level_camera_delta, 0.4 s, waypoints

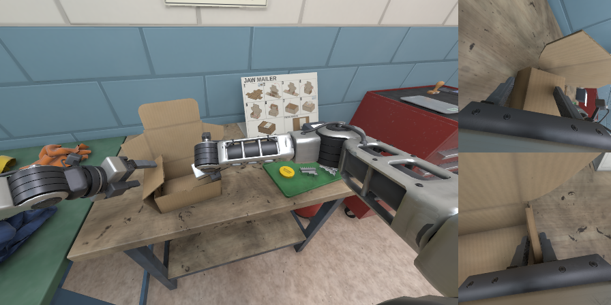R -57 412 396, -2 83 56, 92 -21 34, 23. L -261 345 318, 32 62 72, 70 -67 27, 79. Base. Head -13 39. Camera 446, 0 63 77, 100 0 0

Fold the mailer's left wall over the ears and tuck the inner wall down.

R499515501502500500498 L536513516494500514492 B500500500 E500500
